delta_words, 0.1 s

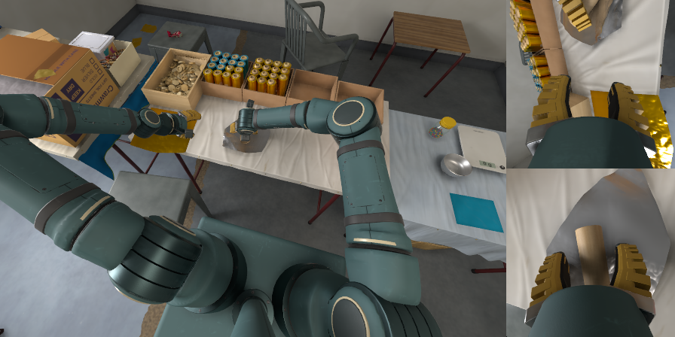R -38 711 559, -12 87 49, 99 12 3, 62. L -225 621 511, 46 70 55, -45 72 -54, 53. Camera 742, 0 89 47, 100 0 0

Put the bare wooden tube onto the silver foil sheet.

R right 1 tipaway 0 close 1 L right 0 close 1
